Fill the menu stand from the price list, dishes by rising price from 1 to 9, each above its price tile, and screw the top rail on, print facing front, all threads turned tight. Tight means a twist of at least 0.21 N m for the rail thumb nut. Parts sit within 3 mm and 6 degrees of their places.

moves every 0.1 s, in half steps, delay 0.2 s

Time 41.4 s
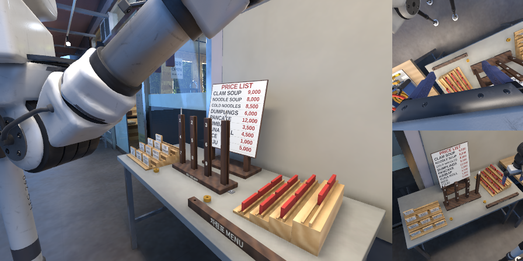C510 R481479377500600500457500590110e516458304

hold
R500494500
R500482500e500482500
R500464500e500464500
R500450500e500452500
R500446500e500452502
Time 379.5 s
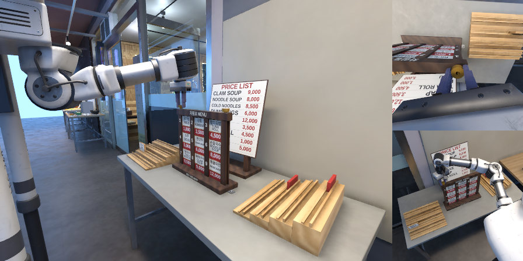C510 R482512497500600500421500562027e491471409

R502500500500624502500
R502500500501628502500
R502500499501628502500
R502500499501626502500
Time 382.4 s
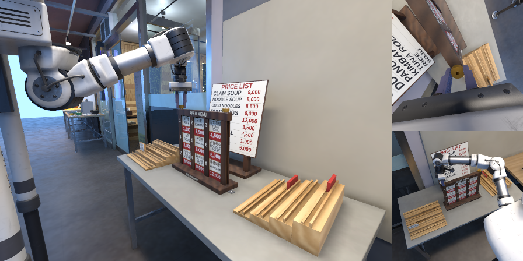C510 R482512497500600499407500463027e487457407

hold
R500500500502492500500
R500500500500454498500
R500500500500410498500
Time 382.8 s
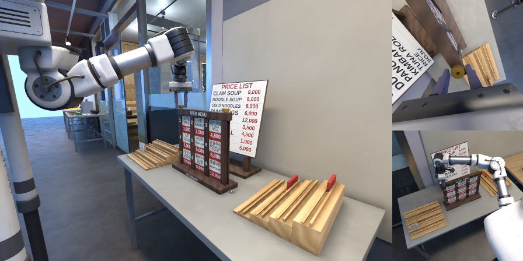C510 R482512497500600500407500463038e487457407

R500500500498384500500
R500500500498378500500
R500500502499378498500
R500500500500378498500
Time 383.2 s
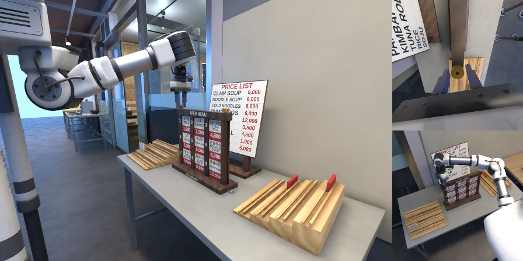C510 R482512496500600500445500416038e488460407

R500500500500378500500
R500502498498378500500e507528504
R500500500499378498500
R500500500500378498500
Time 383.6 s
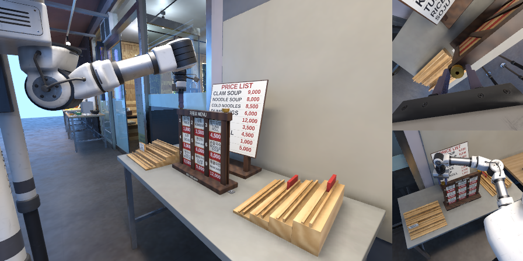C510 R482512497500600500526500403038e490464407

R500500500500378500500
R500502500498378500500
R500500500499376498500
R500500500500376498500
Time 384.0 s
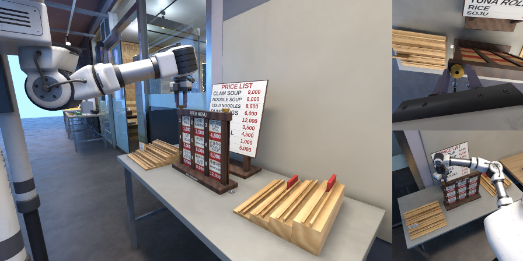C510 R482512497500600500589500455038e491468408

R500500500500378500500
R500500500498378500500e498492500
R500500500499378498500
R500498500500378498500
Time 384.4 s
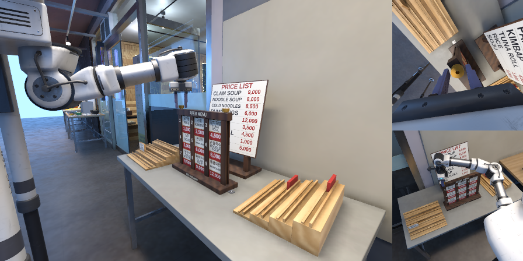C510 R482512497500600500593500538038e491471409

R500500500500378500500
R500500500498378500500
R500500500499378498500e498488500
R500500500499378498500
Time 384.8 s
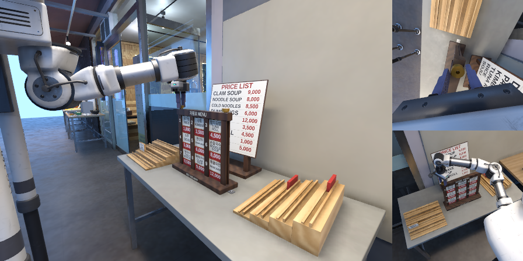C510 R482512497500600500533500594038e491471409

R500500500498378500500
R500502500498378500500
R500500500500378500500
R500500500500386500500
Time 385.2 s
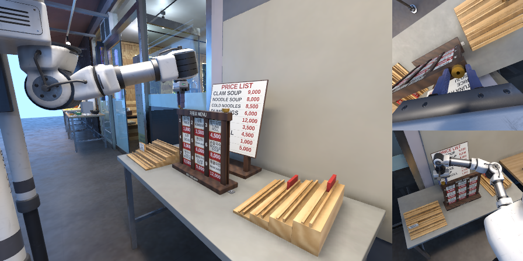C510 R482512497500600500451500587038e491471409

R500500500500424500500
hold
hold
R500500500500500500500
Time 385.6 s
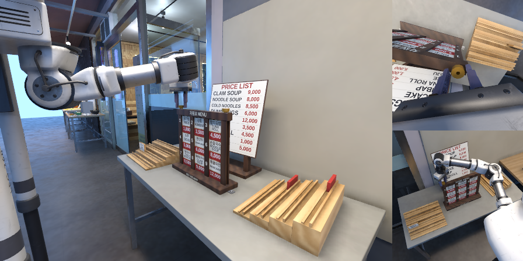C510 R482512497500600500408500540038e491473409

hold
hold
R500500500500500500462
hold
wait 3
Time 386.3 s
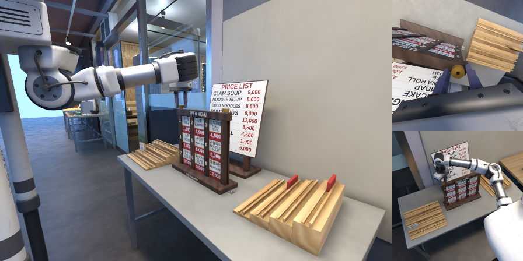C510 R482512497500600500408500540036e492473409

hold
R500500500500526500500
R500500500500572500500
R500500500500610500500
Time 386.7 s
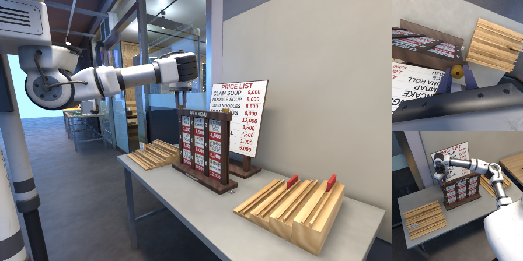C510 R482512497500600500408500540027e492473409

R502500500500622500500
R502500500500624502500
R502500499501626502500
R502500499501626502500
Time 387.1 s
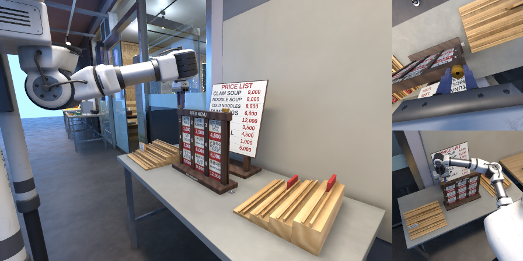C510 R482512497500600500458500591027e491471409

R502500499501626502500
R502500499502624500500
R500500498502624500500
R500500498504626501500
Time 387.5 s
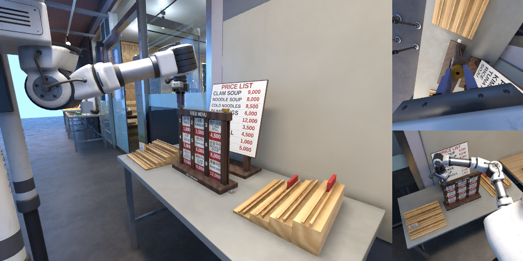C510 R482512497500600499543501591027e490467409

R500500498504626501500
R500500498502626500500
R500500498502624500500
R500500498502624500500
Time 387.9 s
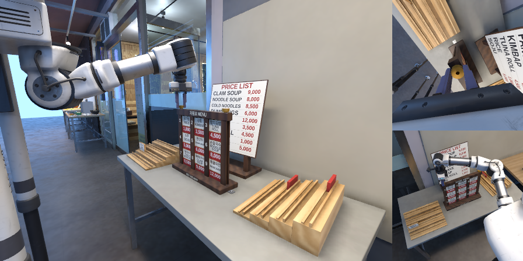C510 R482512497500600500596500527027e489464408

R500500498502624500500
R500500498502626500500e499494496
R500500498502626500500
R500500498502626500500e499496496
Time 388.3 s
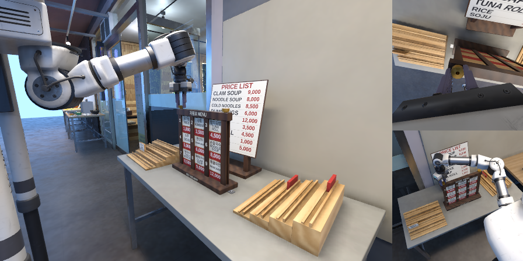C510 R482512497500600499583499444027e488459407

R500500498502624500500e503506497
R500500498504624501500
R500500500504624501500e501500494
R500500500504626501500e503506495
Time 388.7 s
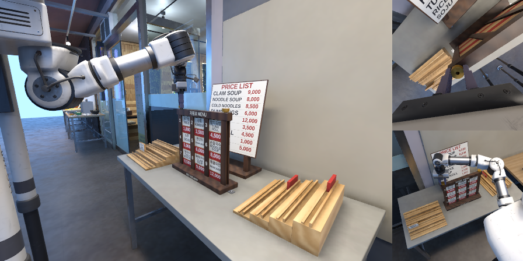C510 R482513497500600499512499401027e488459408

R500500500504626501500
R500500500504600501500
R500500500504554501500
hold
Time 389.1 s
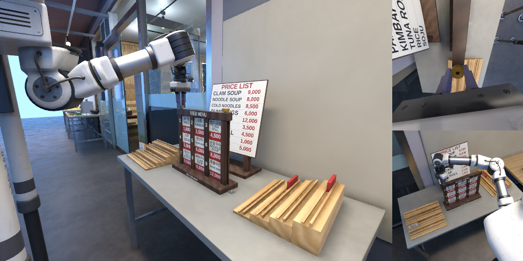C510 R482513497500600499432499426027e488459407

hold
hold
R500500500502500500511
hold
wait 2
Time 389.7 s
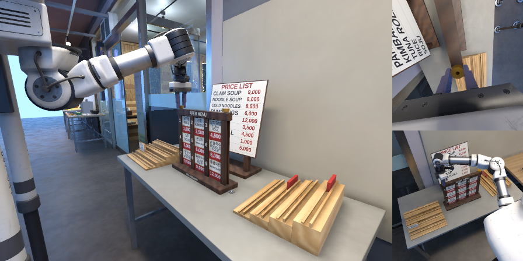C510 R482513497500600499423499437027e487457407

hold
hold
R500500500500474500500
R500500500500428498500
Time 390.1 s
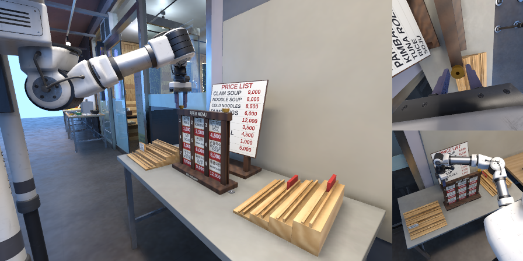C510 R482513497500600500423500437038e487457407

R500500500500392498500
R500500500499378498500
R500500500498376500500
R500500500498376500500
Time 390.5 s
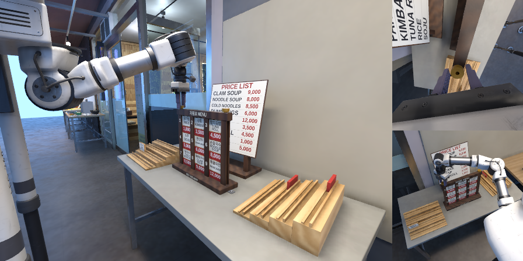C510 R482512497500600500464500407038e488460407

R500500500500376498500
R500500500500376498500
R500500500499376498500
R500500500498376500500
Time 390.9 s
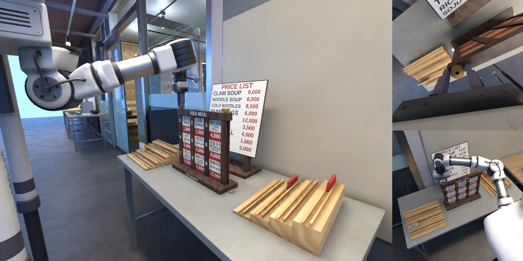C510 R482513497500600500538500407038e490464407

R500500500498376500500
R500500500500376500500
R500502500500376498500
R500500500500376498500e505522503
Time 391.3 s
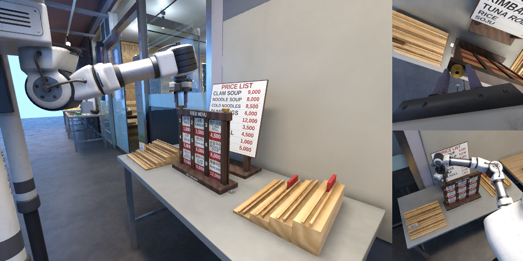C510 R482512497500600499598500478038e490468408

R500500500499376498500
R500500500498376500500e498492500
R500502500498376500500
R500498500500378500500
